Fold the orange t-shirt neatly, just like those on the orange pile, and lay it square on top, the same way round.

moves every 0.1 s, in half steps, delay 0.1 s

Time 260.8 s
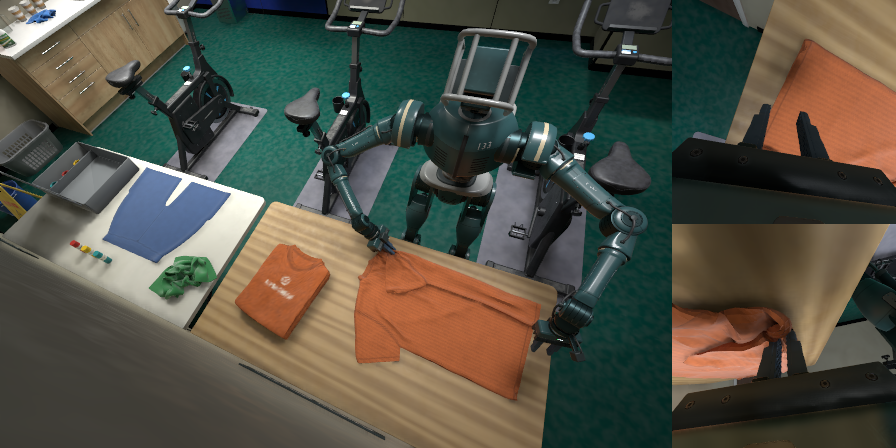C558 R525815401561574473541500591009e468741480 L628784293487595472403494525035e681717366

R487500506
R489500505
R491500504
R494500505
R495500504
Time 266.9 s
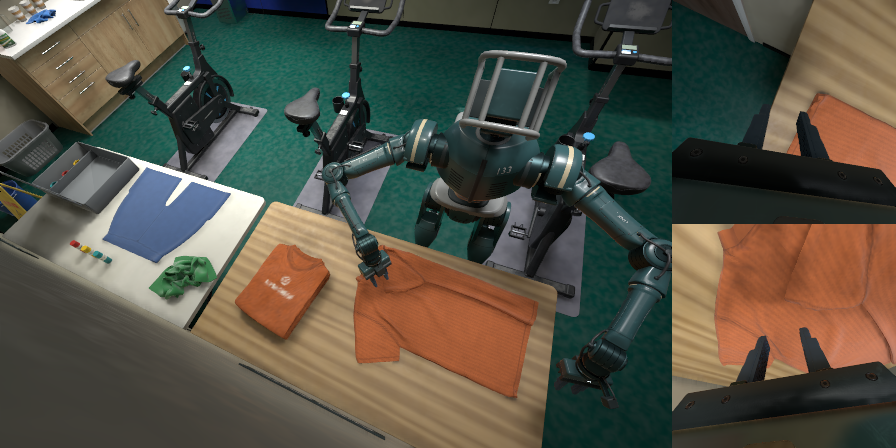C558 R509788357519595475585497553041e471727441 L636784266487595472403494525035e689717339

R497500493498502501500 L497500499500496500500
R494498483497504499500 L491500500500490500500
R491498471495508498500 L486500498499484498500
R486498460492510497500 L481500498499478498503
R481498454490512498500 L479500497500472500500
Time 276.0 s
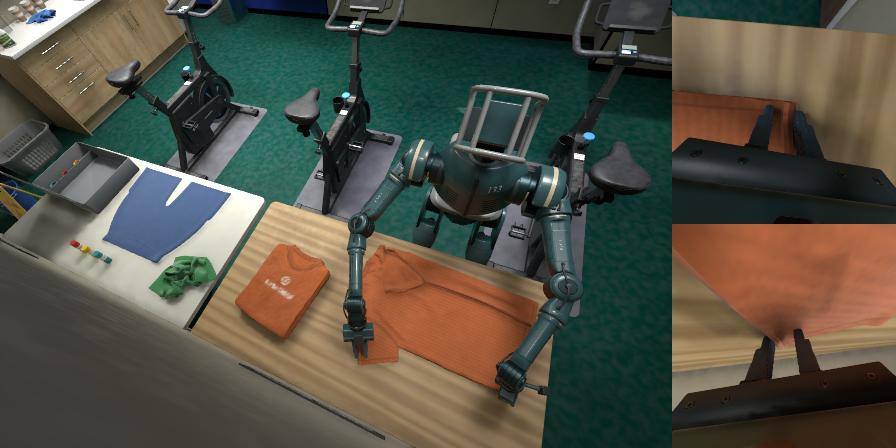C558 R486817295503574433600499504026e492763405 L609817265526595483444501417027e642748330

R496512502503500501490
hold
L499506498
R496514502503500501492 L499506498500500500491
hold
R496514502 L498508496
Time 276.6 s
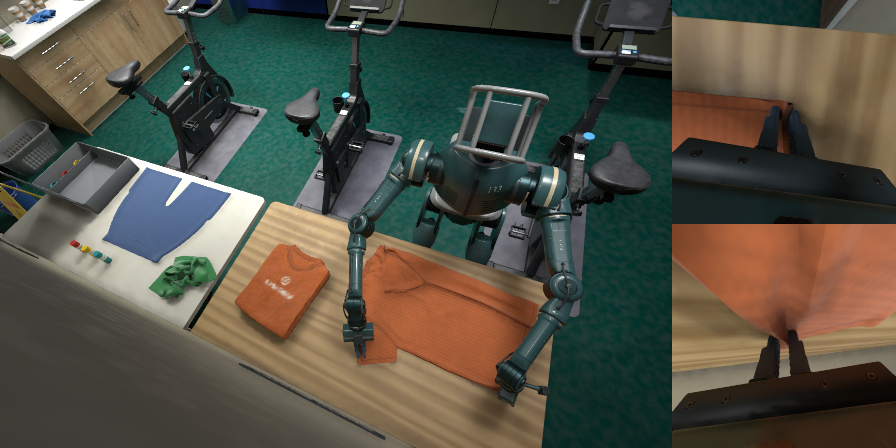C558 R486817294503574433600499504009e492763405 L610817265526595483444501417009e642748330

hold
R496514502503502501495 L499508498500500500495
hold
R498514501503500501500
L500506500
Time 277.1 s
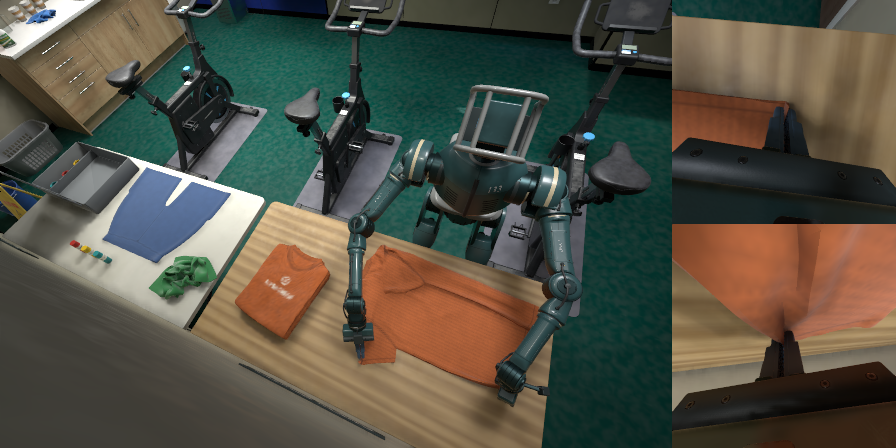C558 R486817294503574432600499504004e492763405 L609817265526595483444501417003e641748330

hold
L502508499
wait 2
R497508497 L500504500500500500500
R497500493 L500500500
R497488488503502503500 L501496502
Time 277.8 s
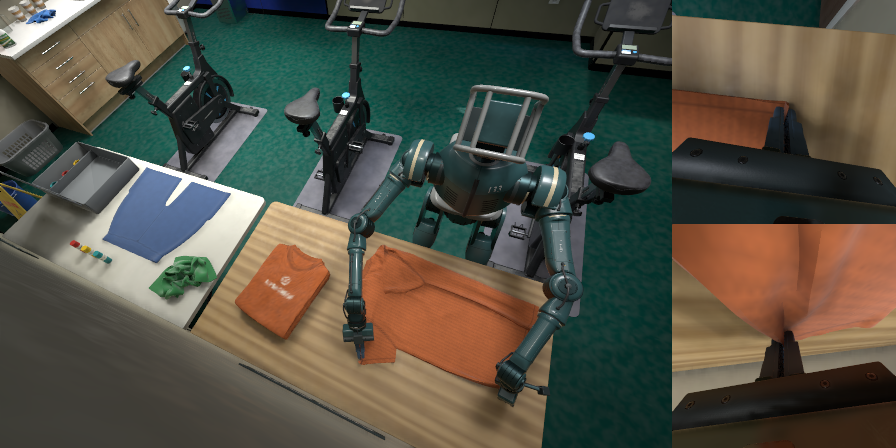C558 R486817294503574433600500504003e492763405 L609817265526595483444500417003e642748330

R500476485503500503500 L502490504501500502500
R503466492503494503500 L504486505
R504464505505490502500 L504488505
R507464516505488502500 L502490505501498502500
R512464521505486502500 L502490505
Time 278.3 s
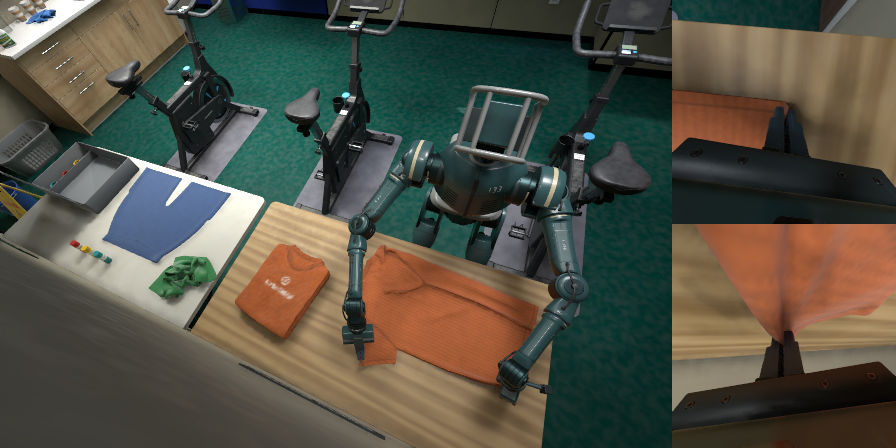C558 R486810293503576436600501507003e493759403 L610815266525595483444500417003e645746330

R517466527506486504500 L502492505501498502500
R517466532506486504500 L502494505501496502500
R519468537505486502500 L503494507
R520468539505486502500 L505494506
R521468541506486504500 L505496506501498502500
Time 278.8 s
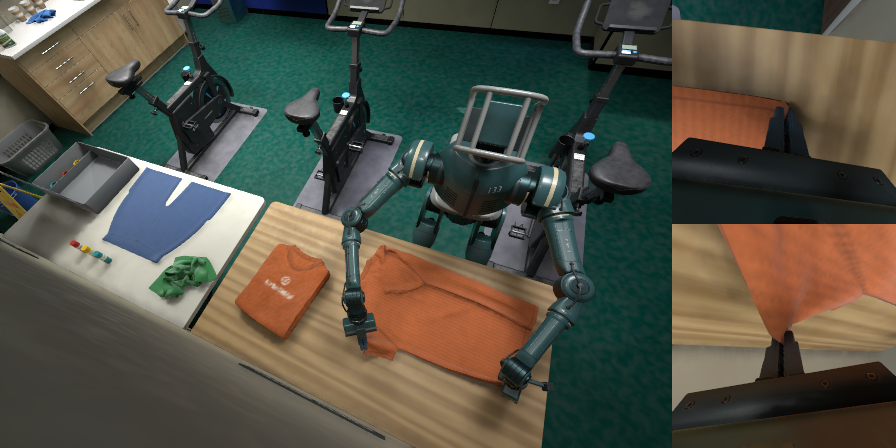C558 R489802299508579440598504518003e486755409 L611813268524596484446500416003e648745329

R521468541506484504500 L505496506
R520470539505484502500e479480521 L503494507501498502500
R518470536507486501500 L503494507501496502500
R518470536508484503500 L504494509
R519470533507482506500 L506494508
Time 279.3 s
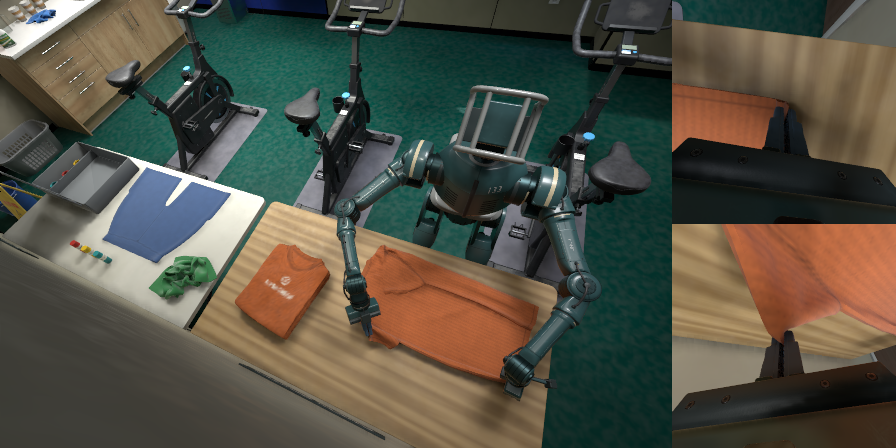C558 R495793311514583446594505533003e480751416 L612811270523596485448500415003e652744329

R519468533507482506500 L506492508501498502500
R517468532509482505500 L506492508503496501500
R518470534509480505500 L504492509
R519470533509480505500 L504494509501498502500
R519470533509480505500 L507494510501496502500
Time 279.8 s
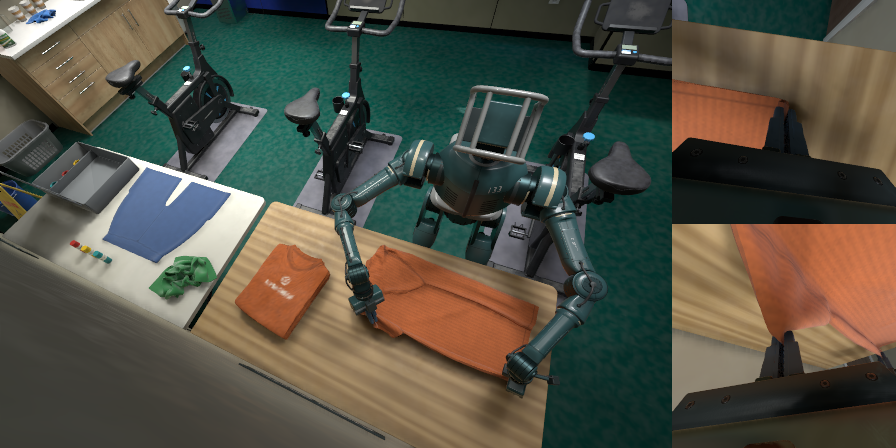C558 R500785320518587455587507548003e477747419 L613809272523596487450500414003e655743329

R519470533509480505500 L507492510
R519470533509480505500 L507492510501498502500
R518472534507482506500 L507492510
R518474529507484506500 L507494510501498502500
R514478526506486504500 L504494509
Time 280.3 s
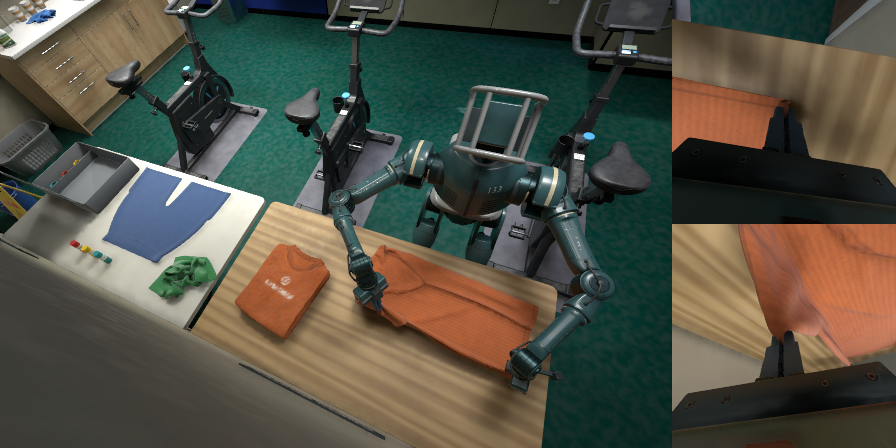C558 R505777329521591465577507564003e475743421 L615807275521597488451500413003e660742329

R511484519505488502500 L502496505500498500500
R507488515503492503500 L502496504500498500500
R505494506503496501500
hold
R500500500
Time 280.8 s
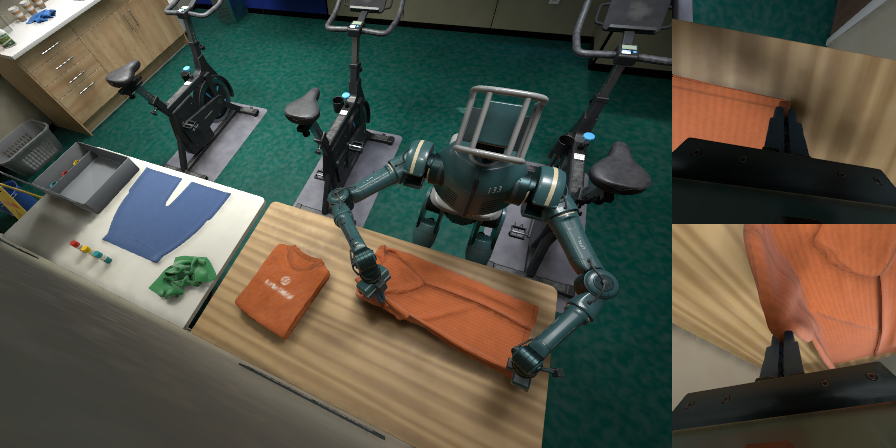C558 R508772334521593471571506570003e475740421 L616806276521597488453500412003e662742330

hold
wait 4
R502504505500496500500 L501500502
R508506512500492500500 L502502505500498500500
R512510521500486500500e494496511 L503502507
R515514528502482499500e493502519 L506502508501498502500
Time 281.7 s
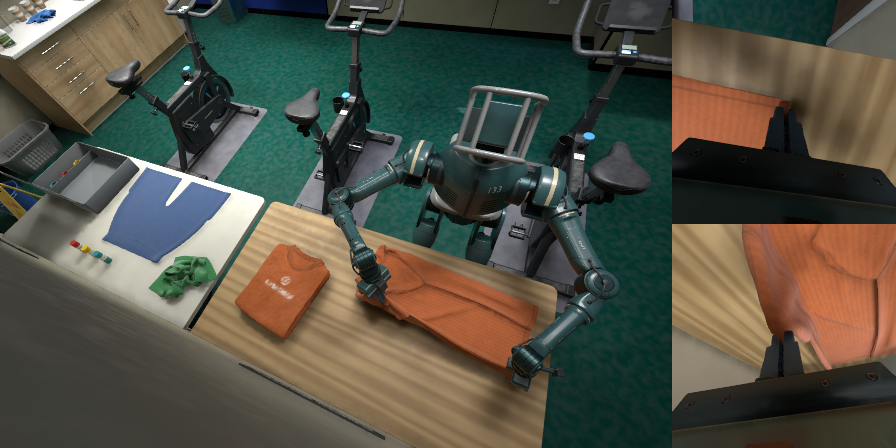C558 R508773335522593471569506572003e475741422 L616806277521597489453500412003e662742330

R518518534503480501500e493504519 L506502508501496502500
R521522537503478501500e495512518 L505504511501496502500
R519524537502476499500e494512520 L505506511
R519524537502476499500 L505504511501498502500
R521524537503476501500 L505504511503496501500
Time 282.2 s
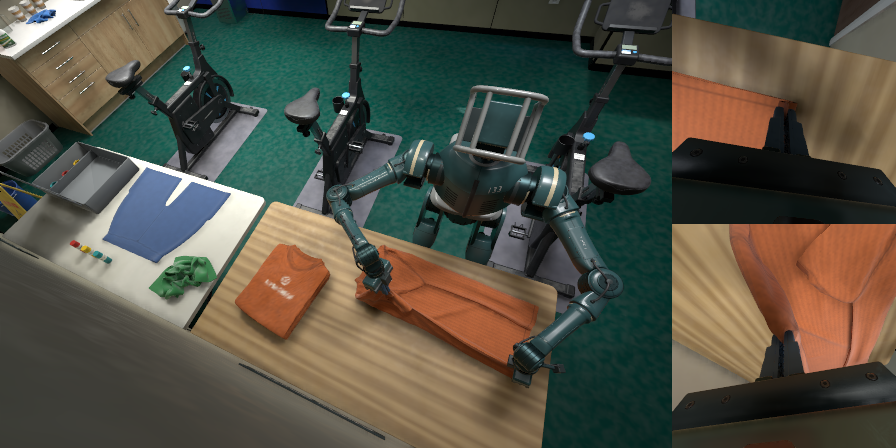C558 R513778344527594477554505584003e473742427 L617807279520597489455500411003e665742330

R521526537503476501500 L505504511503496501500
R519528537502476499500 L504506509501496502500
R518528536502476499500 L506506508
R518528534502476499500 L506506508501498502500
R519528533503478501500 L506506508501496502500
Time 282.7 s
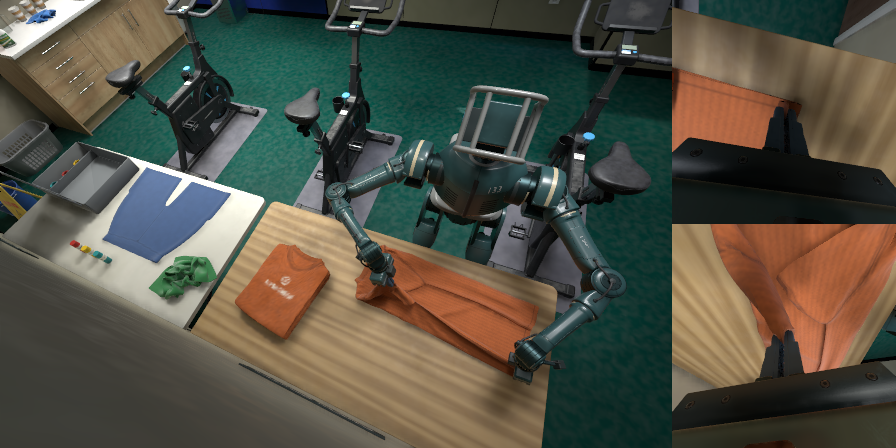C558 R518785354531594485534504594003e472745432 L619809282519598491457500409003e668743331

R519528533503480501500 L504506509501496502500
R517530532502480499500 L504506509501498502500
R517532532502478499500 L504506509501498502500
R517532532502478499500 L505506506501496502500
R519532531502480499500 L505506506
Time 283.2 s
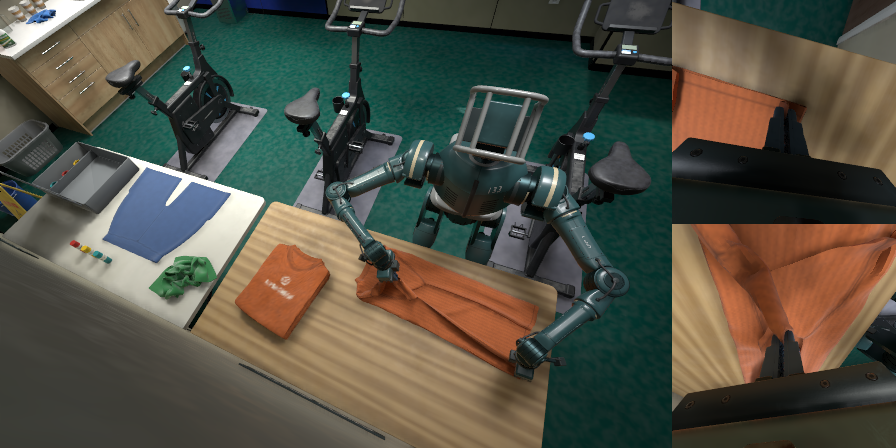C558 R523794363533594493515502599003e472748435 L620810285518598492460500408003e670744332

R518532529502480499500 L503506507501498502500
R514532526503480501500 L503506507501498502500
R512528521503484501500 L504506505
R509522516502488499500 L503506503500498500500
R506514513500492500500 L503504503500498500500
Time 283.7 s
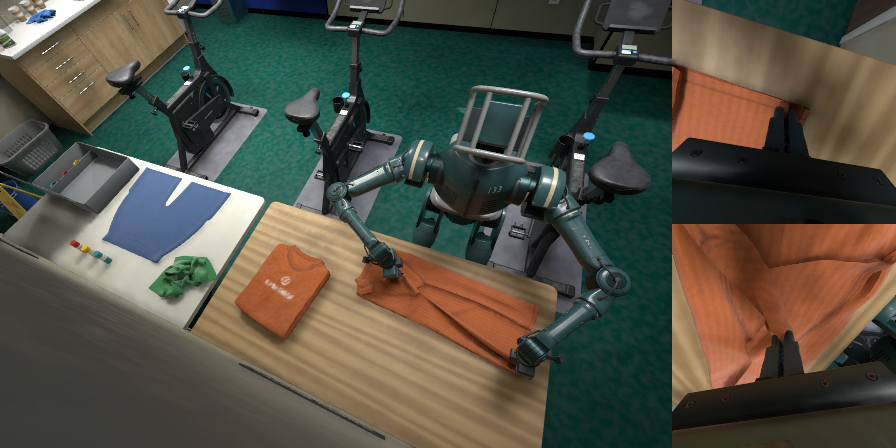C558 R527802370534594501497500600003e472752436 L621812286516598493462500408003e672744332

R503506507
R501502502500498500500
R500500500
hold
hold
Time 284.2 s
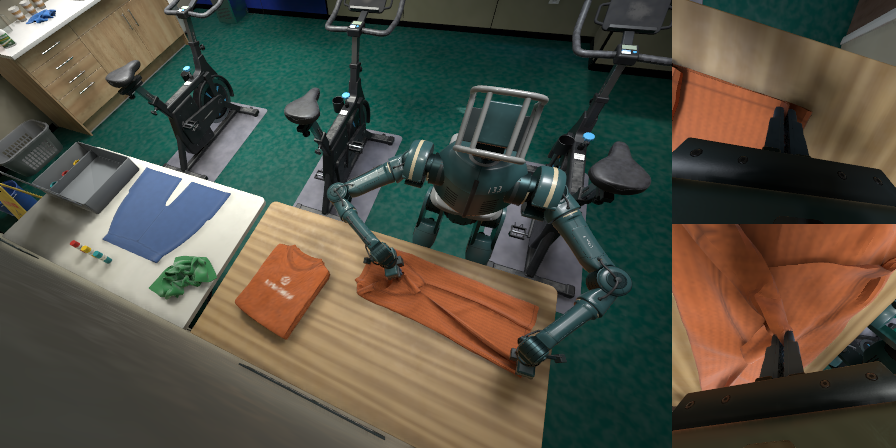C558 R528804372534594502493500600003e472752437 L621812287516598494462500407003e673744333

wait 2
R501502502
R502506505500498500500 L500502500
R507510510500496500500
R508512512500494500500 L501502502
R509516516500492500500 L501502502
R510518517501492502500e499498503 L501502502
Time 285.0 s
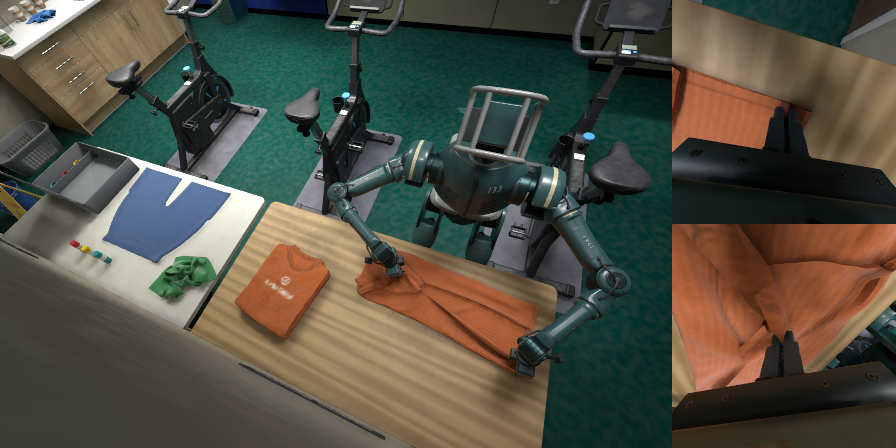C558 R530806374534594503490500600003e472753438 L621813287516598493462500407003e673745333

R511518519501492502500 L501504502
R510516517500494500500
R509516516502494499500 L503502501
R508514514502494499500
R508512512500494500500 L500502500
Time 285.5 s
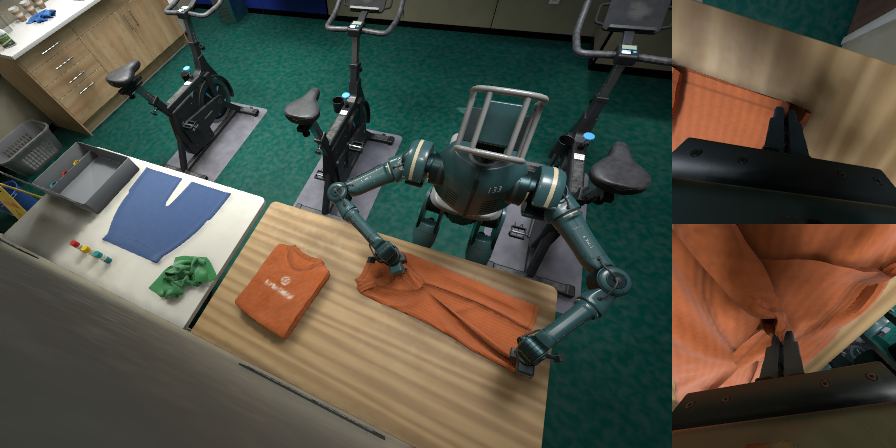C558 R532810378534594505484500599003e472754439 L622813287516598493462500407003e673745333

R504508509
R502504504
hold
hold
hold
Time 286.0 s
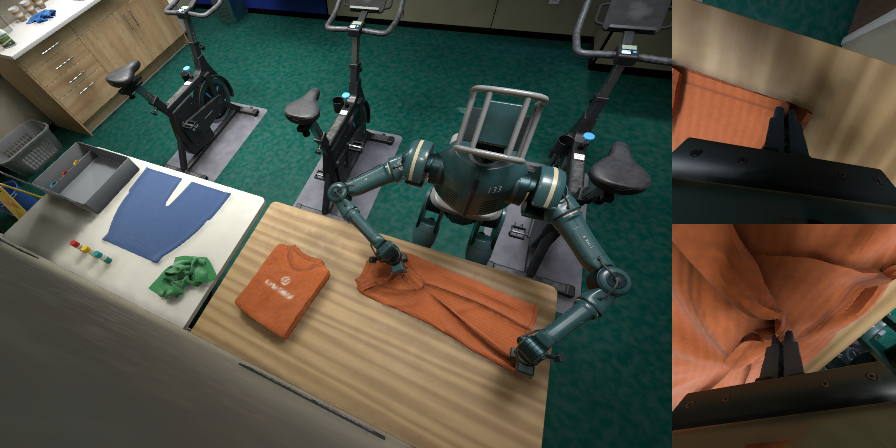C558 R533812380534594506482500598003e472754439 L622814287516598493462500407003e673745333

hold
R500500500500500500510 L500500500501500502510
R500500500500500500509 L500500500501500502509
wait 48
R500500500500500500510 L500500500500500500510
hold
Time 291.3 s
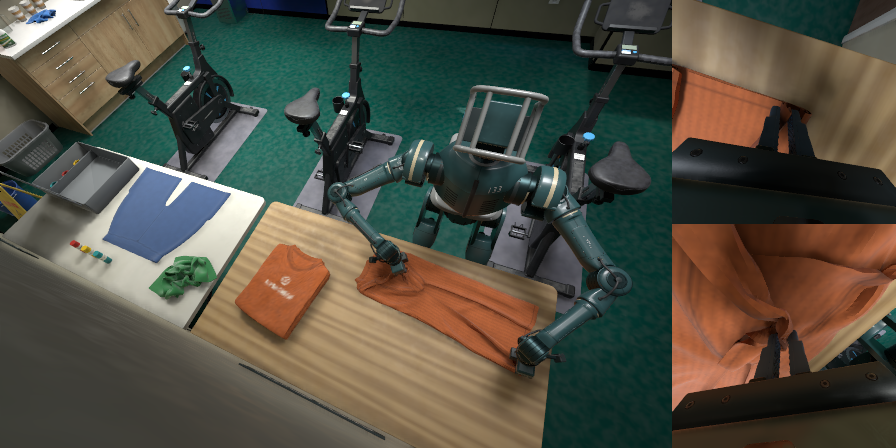C558 R533812380534594506482500598012e472754439 L622814287516599494462500407012e673745333

hold
hold
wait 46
L501500502
R503498501 L503500507
R508498503 L508500512
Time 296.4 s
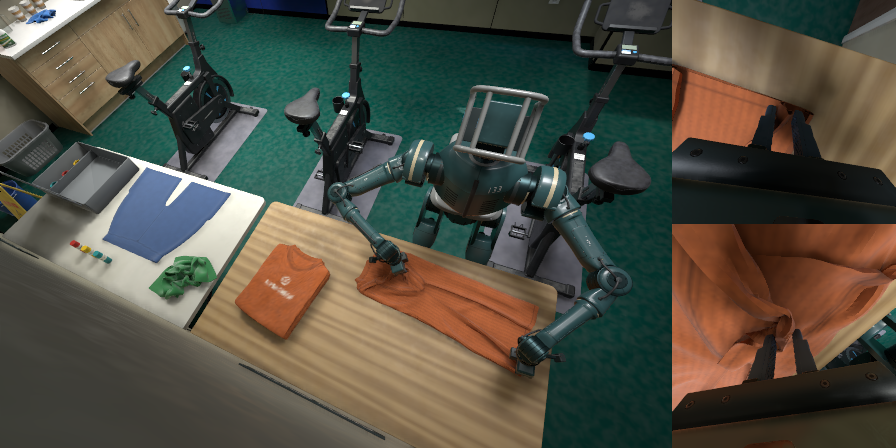C558 R533812380534594506482500598022e472754439 L622814288516599494462500407022e673745333

R512494508 L512500521
R516492510500500500503 L515500528
R520488511 L518498536
R522486510 L522496538
R524480509 L522494538
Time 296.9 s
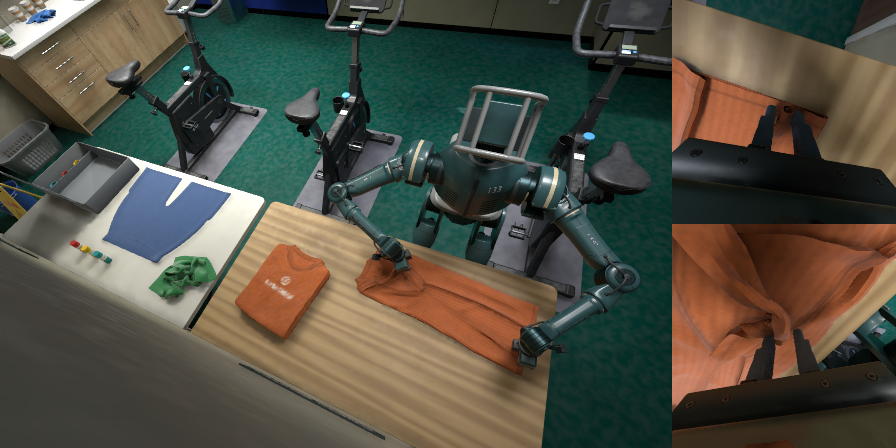C558 R538810382534594506482500598025e472754439 L625813295516599494462500407022e679744335

R525476506500498500503 L518490534500498500503
R524474500498496501500 L511484519498492501500
R524472494495496502503 L504478505497486503507
R525468488494494501500 L501470497498482505500
R527466488494494501500 L503464497498482505511
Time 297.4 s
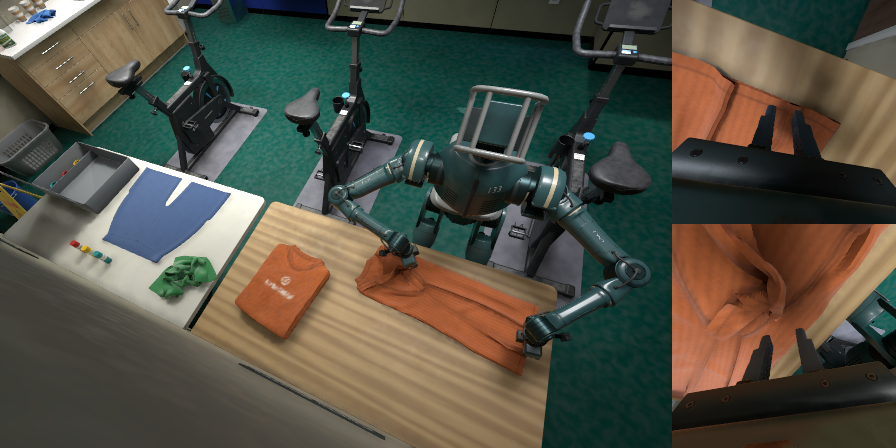C558 R544803382532595504479503598031e473754435 L629809300514599493469498405022e686743338

R529466487492494501500 L502464495495482504500
R530470484493494503505 L500466496495482504504
R532474483495494502500 L500470496496482506500
R532478483495494502500 L500474496496480506503
R532482483495494502500 L499478494496478506500
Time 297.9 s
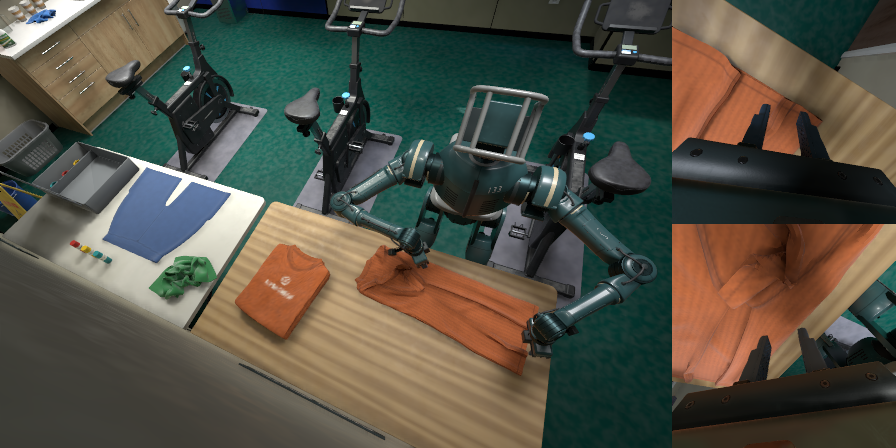C558 R552795378530595501473508596036e476753426 L629800299511599492486493401039e689740339

R532482483495494502504 L499480492496476506500
R533482481496494502500 L500482489494476507500
R533484481496494502503 L497482488494476507504
R534486478495494502500 L496482486494476507500
R534486478495494502500 L495482485494476507500
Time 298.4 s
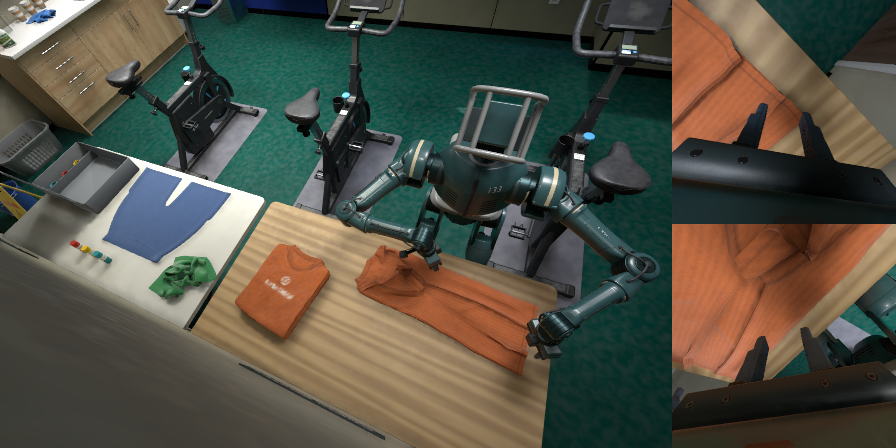C558 R561790374528596498468511594043e481752414 L629795297507599489509489401043e690739340

R536486477496494502500 L494484483494476507500
R537488475496494502504 L494486483494478507505
R537492475495494502500e526490462 L492486482494478507500
R537492475495494502500e527490463 L494488481496476506500
R533494476496494502500e527494468 L494490481496478506500
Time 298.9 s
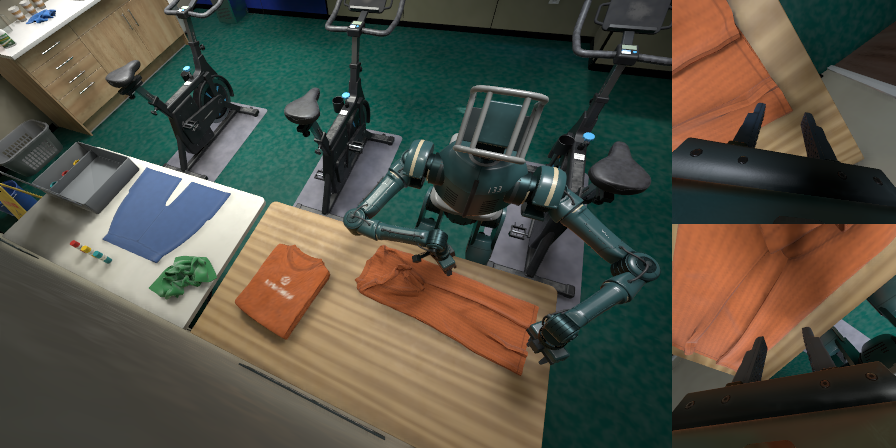C558 R571787367526596495462515591047e489750403 L627791292503599485531485406048e690738339

R529496478496494502503e523498474 L494494483495482504500
R522498481e520498480 L494496487495488504500
R515500489498498501500e513494485 L497498493497492503503
R506500495e506498493
R502500499
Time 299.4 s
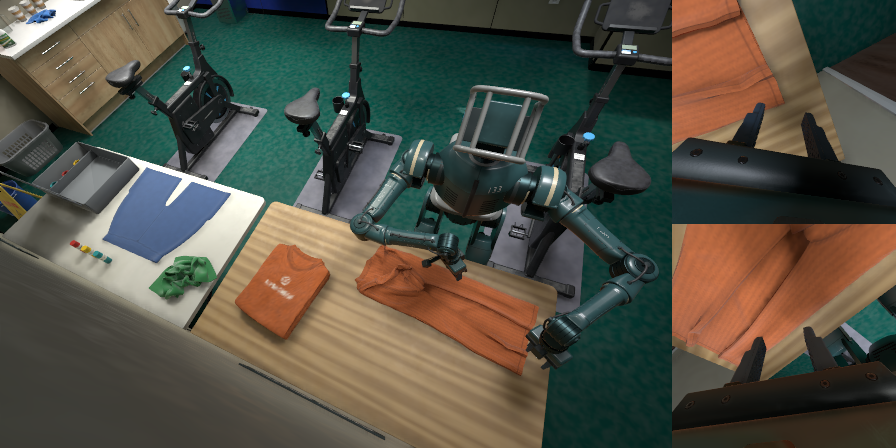C558 R577787363525597494458516590050e495749396 L626789288501599483543484411051e688738339

hold
hold
L500500500
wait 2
B500499500
B500496500
B500490500
B499482500
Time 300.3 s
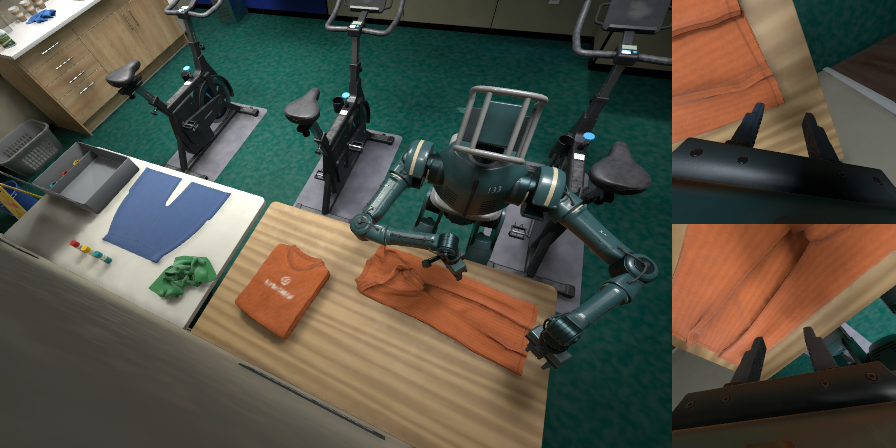C558 R576787363525597494459516590050e494749396 L625789289501599483543484411051e688738339

B499476500
B500471500
B500468500
B499466500
B499466500
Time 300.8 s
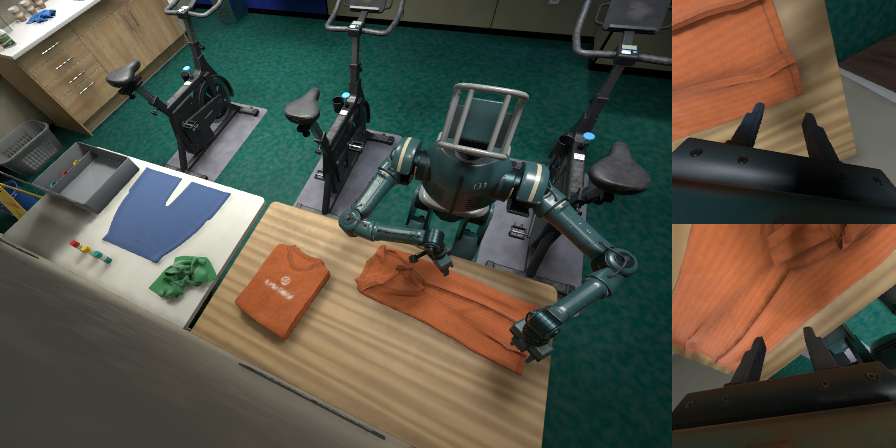C558 R564787368525597494459516590050e483749402 L613789294501599483543484411051e676738344

B500468500
B500472500
B500476500
B499482500
B500488500
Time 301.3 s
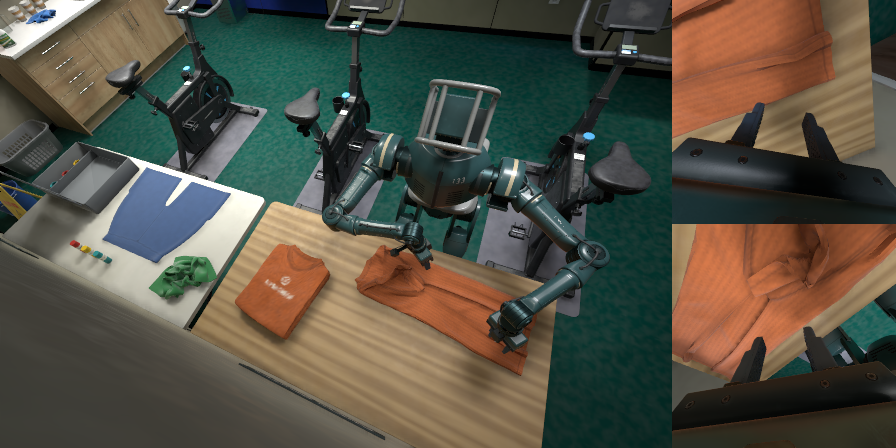C558 R550787375525597494459516590050e468749409 L599789301501598483543484411051e661738351

hold
hold
hold
L500500500
hold
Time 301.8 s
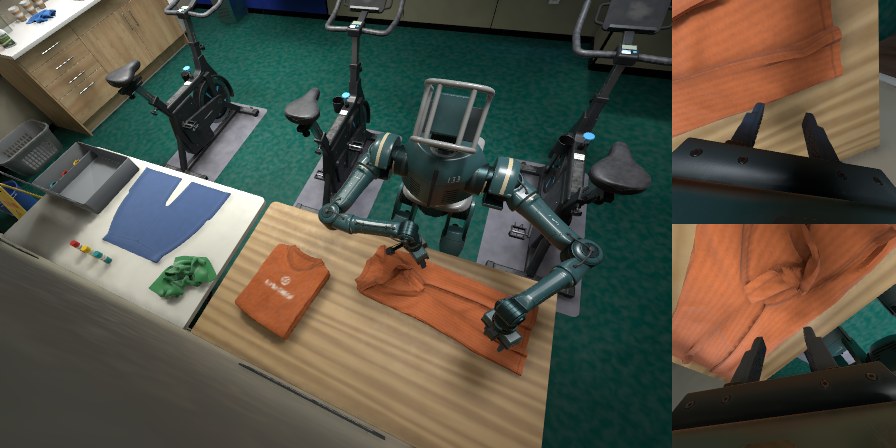C558 R547787376525597494459516590050e465749410 L596789302501598483543484411051e658738352

hold
hold
R494500505500498500500 L488498508500498500500
R487500510499496503500 L474498514501496502500
R479500516500492504500 L455496523500494504500
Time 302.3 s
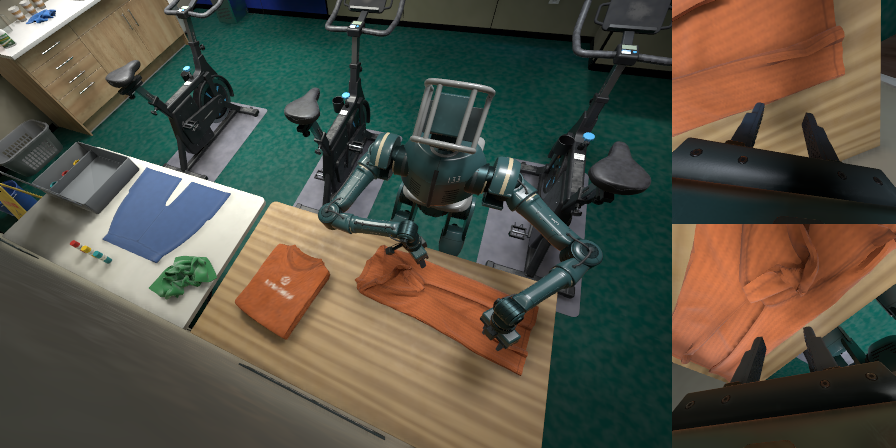C558 R546787377525597494458516589050e465749410 L594789303501599483544484412051e658738352

R472502521500488504503 L442498531500490504503
R466502526499486507500 L427498538500488504500
R463502530499486507500 L419496544502486505505
R463502530499484507500 L417496544502486505500
R463504530499484507500 L417498544501486506500
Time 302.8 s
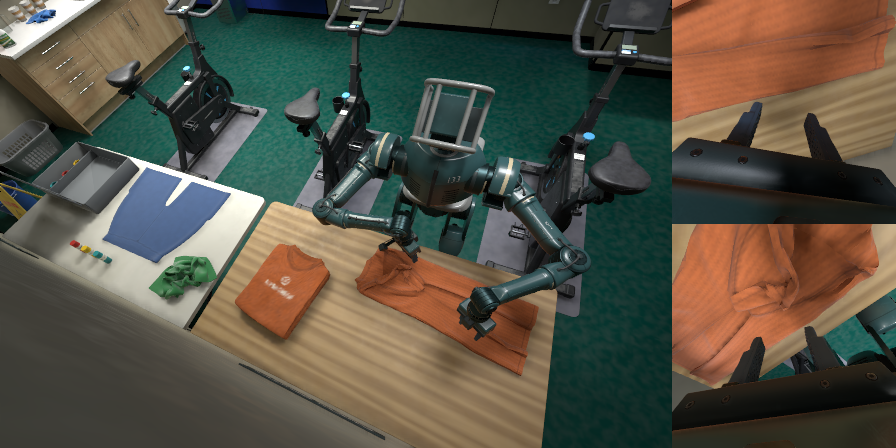C558 R538787384520598496447514584053e459748416 L577788313499599484554487417056e649740348

R465506529500484509500 L417500544501486506500
R469506527500484509504 L418500546501486506504
R470504525499484507500 L419500544501488506500
R470504525499486507503 L419498544501488506500
R473506523499486507500 L417500544501486506500e430500492
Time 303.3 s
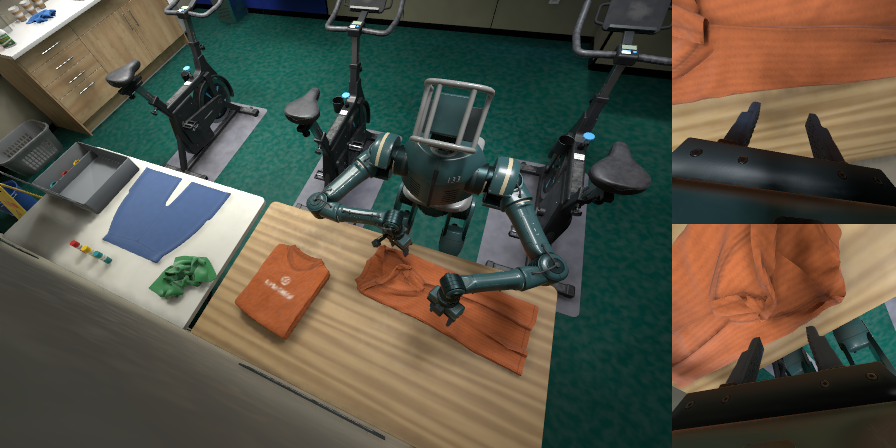C558 R529788391514599497434511574058e453747422 L555788325495599484564491424060e633742344

R476508520499486507500 L418500546502486505503
R476508520501486506500 L420502545502488505500
R477510522501488506500 L421506545502488504500
R479512521500490504503 L421512545503488501500
R480514518502488504500 L421514545503488501503
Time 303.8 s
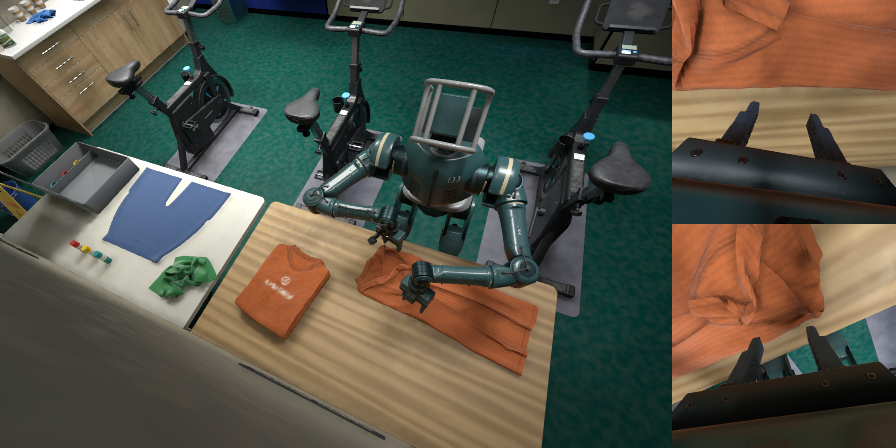C558 R522791397508600498425507566061e450746428 L533789337493599485574494433063e613743343

R481518517502488504500 L421518545502488504500
R481520517501490506500 L421520545502488504500
R483520516500490504500 L421524545503488501500
R483522516500488504500 L422526546503488501500
R485524516502488504500 L422530546502488504500
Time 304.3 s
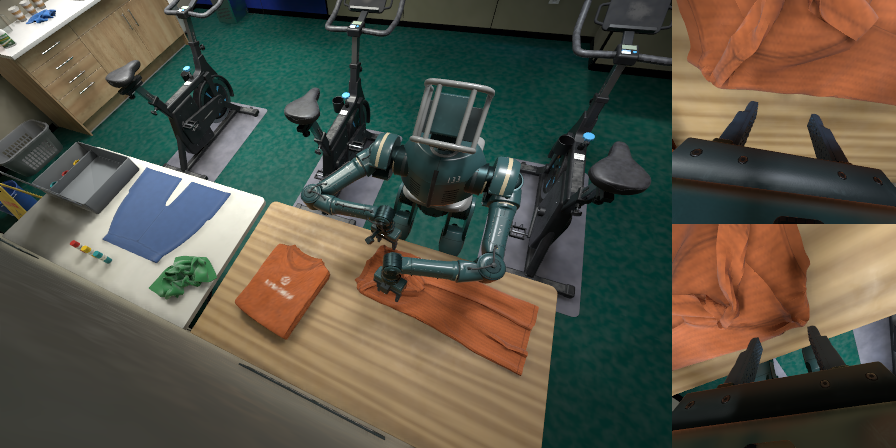C558 R517796401504600499418504558061e447747434 L512794349494599487581497441066e592745349

R486526513502490504500 L425530543502488504503
R488524512500492504500 L432528540501488502500
R492520510500492504500 L441524535501490502500
R494516507502492504500 L455520527501494502500
R495512504 L468514517501496502500
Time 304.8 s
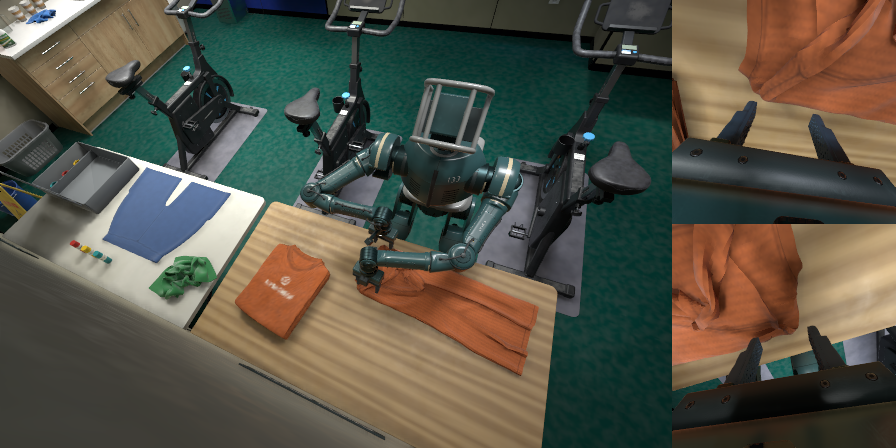C558 R514802405501600500413501550061e446750438 L493802359494599488587499450069e573748360

L484506507
R498502501498500501500 L495502502
R500500500
hold
L503500501
